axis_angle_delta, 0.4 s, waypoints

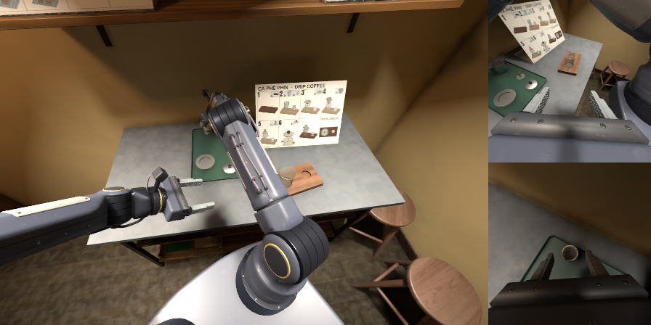R 759 -356 88, 56 5 -83, 9 -100 0, 61. L 333 -119 239, -10 -84 -53, -99 11 0, 79. Base. Camera 34 -45 764, 49 -36 -80, -59 -80 0

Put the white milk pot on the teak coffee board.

right position: 1.6 0.1 -5.4; rotation: -0.74 -0.67 0.02 0.3
left position: 0.0 0.0 0.0
base: 0.0 0.0 0.0
